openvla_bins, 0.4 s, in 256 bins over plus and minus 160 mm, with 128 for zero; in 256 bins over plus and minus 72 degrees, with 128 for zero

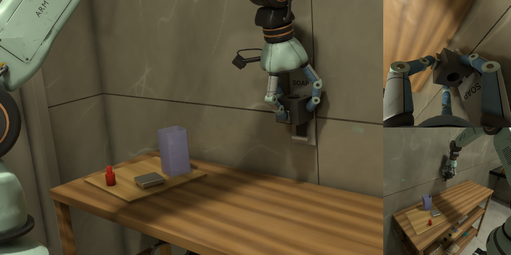R 208 -43 1129, 23 89 39, 65 -44 62, 57, tips 0 -37 145, 33 17 146, -32 16 146. Base. Camera 448, -10 -96 -25

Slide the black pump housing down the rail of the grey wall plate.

130 149 134 128 128 128 77 128 127 128 128 128 128 129 128 127 128 128 128
